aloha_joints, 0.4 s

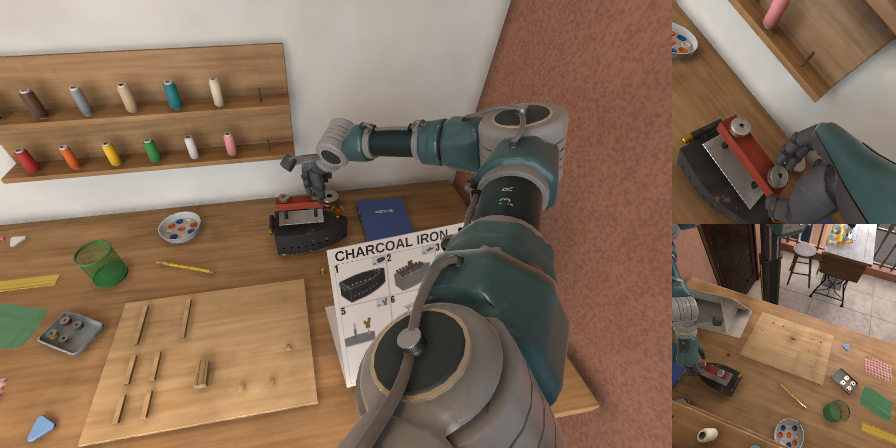R joints 52 92 -71 87 67 -41 42, 462 -602 176, -3 1 -100, 84 -54 -2, 34, tips 15 22 124, 23 72 125, 7 72 125, -10 40 66, -22 39 59. Torso joints 780. Base. Head -60 45. Camera 93 -77 704, 36 -61 -71, -86 -51 0
[0.903, 1.603, -1.238, 1.513, 1.175, -0.722, 0.731, 0.36, 0.015, 0.022, 0.124, 0.023, 0.072, 0.125, 0.007, 0.072, 0.125, -0.010, 0.040, 0.066, -0.022, 0.039, 0.059, 0.780, 0.000, 0.000, 0.000, -1.039, 0.779]

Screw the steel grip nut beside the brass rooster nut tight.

[0.895, 1.592, -1.237, 1.328, 1.885, -0.638, -0.360, 0.36, 0.015, 0.022, 0.124, 0.023, 0.072, 0.125, 0.007, 0.072, 0.125, -0.010, 0.040, 0.066, -0.021, 0.039, 0.059, 0.780, 0.000, 0.000, 0.000, -1.039, 0.780]
